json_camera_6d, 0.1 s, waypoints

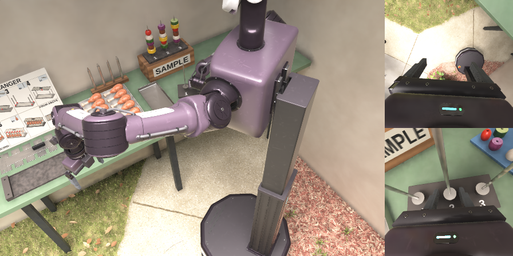R 40 -237 1786, 5 -8 100, 100 -4 -5, 49. L -363 157 1155, 7 65 76, 50 -68 54, 110. Base. Camera 1245, -7 -65 -76
{"right": {"position": [0.040, -0.237, 1.786], "rotation": [-0.039, -0.996, -0.079, 0.998, -0.035, -0.050], "gripper": 0.049}, "left": {"position": [-0.363, 0.157, 1.155], "rotation": [-0.861, -0.344, 0.374, 0.503, -0.678, 0.536], "gripper": 0.110}, "base": [0.000, 0.000, 0.000]}

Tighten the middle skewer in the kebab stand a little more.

{"right": {"position": [0.043, -0.236, 1.787], "rotation": [-0.346, -0.933, -0.103, 0.902, -0.361, 0.239], "gripper": 0.049}, "left": {"position": [-0.363, 0.157, 1.155], "rotation": [-0.862, -0.344, 0.373, 0.503, -0.678, 0.536], "gripper": 0.110}, "base": [0.000, 0.000, 0.000]}
